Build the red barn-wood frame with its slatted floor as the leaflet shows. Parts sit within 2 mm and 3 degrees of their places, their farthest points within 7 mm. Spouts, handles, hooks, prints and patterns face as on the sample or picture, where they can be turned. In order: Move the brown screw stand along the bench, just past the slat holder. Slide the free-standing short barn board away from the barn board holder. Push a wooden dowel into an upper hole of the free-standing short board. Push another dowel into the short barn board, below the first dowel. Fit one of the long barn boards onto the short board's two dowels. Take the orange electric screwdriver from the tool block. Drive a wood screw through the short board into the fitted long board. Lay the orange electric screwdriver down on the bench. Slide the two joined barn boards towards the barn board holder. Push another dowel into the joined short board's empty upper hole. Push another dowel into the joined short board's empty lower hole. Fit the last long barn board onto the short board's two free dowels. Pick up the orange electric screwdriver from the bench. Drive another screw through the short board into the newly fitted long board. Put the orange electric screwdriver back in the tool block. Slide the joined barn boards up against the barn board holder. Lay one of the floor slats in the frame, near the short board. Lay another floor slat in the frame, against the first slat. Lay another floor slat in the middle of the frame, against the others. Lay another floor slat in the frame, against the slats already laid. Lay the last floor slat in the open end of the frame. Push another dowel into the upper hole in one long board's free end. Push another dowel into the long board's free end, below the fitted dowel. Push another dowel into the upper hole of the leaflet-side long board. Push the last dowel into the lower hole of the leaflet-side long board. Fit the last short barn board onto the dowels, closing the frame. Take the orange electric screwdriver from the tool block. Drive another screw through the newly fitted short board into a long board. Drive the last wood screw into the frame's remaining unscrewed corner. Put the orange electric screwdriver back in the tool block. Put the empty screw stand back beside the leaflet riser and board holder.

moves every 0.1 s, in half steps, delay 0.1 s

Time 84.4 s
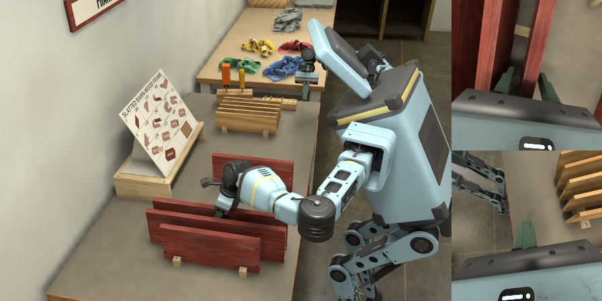C533 R588749741485577438403500523000e664703738 L486755538467594508524500597050e554701474

L500500500500500500460
L500500500500500500470
hold
hold
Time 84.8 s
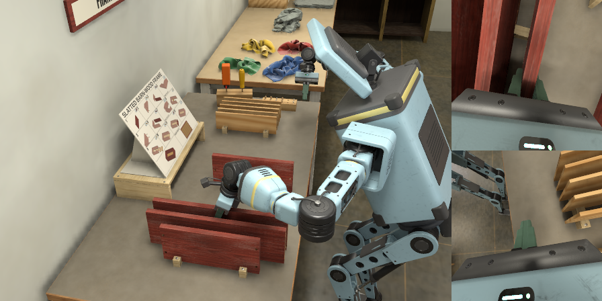C533 R588749741485577438403500523000e664703738 L486755538467594508524500597019e555701474

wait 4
L500500498
hold
hold
L498492498
L500480498
L500452500
L503428504
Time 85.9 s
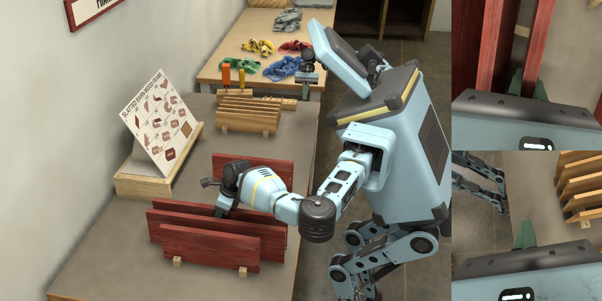C533 R588749741485577438403500523000e664703738 L486755537467594509524500597019e555701474

L511414518498500502500
L523418539
L536428561
L547438575
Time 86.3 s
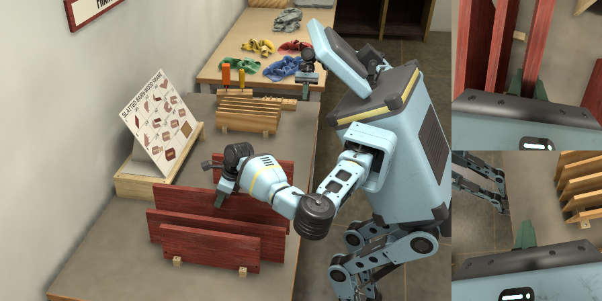C533 R588749741485577438403500523000e664703738 L488739541467594508524501597019e552699475

L552442585
L553440587502502500500
L552442585e448472553
L552444585e448466557
